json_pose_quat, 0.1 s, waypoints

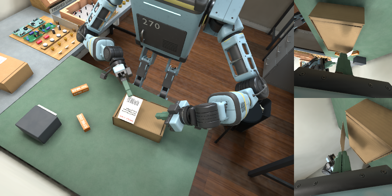R 459 20 157, 60 74 -29, -41 -3 -91, 0. L 502 176 166, -5 -69 -72, 100 -7 -1, 0. Base. Camera 865 209 777, -56 -15 -82, -42 90 12
{"right": {"position": [0.459, 0.020, 0.157], "rotation": [0.584, -0.709, 0.379, -0.112], "gripper": 0.000}, "left": {"position": [0.502, 0.176, 0.166], "rotation": [0.254, 0.676, 0.634, -0.277], "gripper": 0.000}, "base": [0.000, 0.000, 0.000]}

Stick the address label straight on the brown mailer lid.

{"right": {"position": [0.432, 0.066, 0.145], "rotation": [0.578, -0.695, 0.409, -0.128]}, "left": {"position": [0.501, 0.176, 0.165], "rotation": [0.257, 0.678, 0.631, -0.276]}}
